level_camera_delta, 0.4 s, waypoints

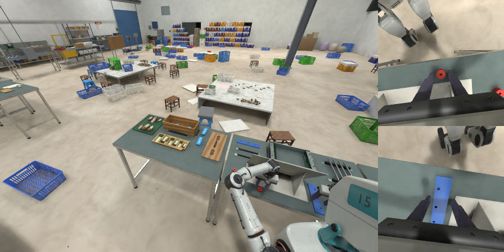R 862 977 457, 5 99 14, -92 -1 39, 66. L 507 971 548, 0 100 0, -92 0 39, 46. Base. Camera 1007, -1 59 80, 100 1 0

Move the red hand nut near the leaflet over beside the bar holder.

R500513500500500501500 L500518500500498501501
